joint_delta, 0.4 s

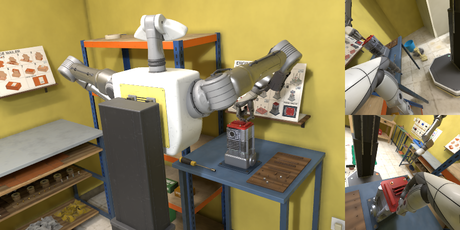R joints 98 35 -124 67 -17 66 71, 618 -67 240, -4 -12 -99, -58 81 -8, 0, tips 18 42 123, 19 61 124, 7 47 73, -11 44 64. L joints 17 102 -67 141 81 -16 -36, 311 359 117, 0 0 -100, -30 95 0, 74, tips 9 10 133, 16 -112 134, 6 -47 81, -11 -43 72. Torso joints 875. Base. Camera -827 -788 817, 73 61 -31, 62 -78 -8

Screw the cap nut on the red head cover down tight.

R582592413754536064877500t501513495i501488495m500500496r500501497 L502500500499508500494501t500500500i500500500m500500500r500500500 B500500500
